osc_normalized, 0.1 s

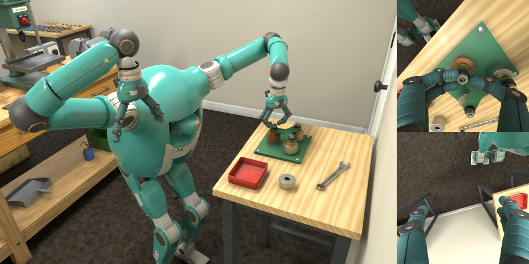R 281 -300 1161, 0 0 -100, 0 100 0, 126, tips 0 -75 146, 12 74 147, -12 74 147. L 379 287 938, -2 1 -100, 51 86 0, 17, tips 0 20 129, 12 -14 131, -12 -14 131. Base. Camera 957 -748 1591, -61 62 -50, 73 68 -5

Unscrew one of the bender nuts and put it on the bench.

[0.000, 0.000, 0.000, 0.000, 0.000, 0.000, -1.00, 0.000, 0.000, 0.000, 0.000, 0.000, 0.000, 0.000, 0.000, 0.000, -0.002, 0.003, 0.004, 0.000, 0.002, -0.351, 0.65, 0.000, 0.000, 0.000, 0.000, 0.000, 0.000, 0.000, 0.000, 0.000, 0.000, 0.000, 0.000]
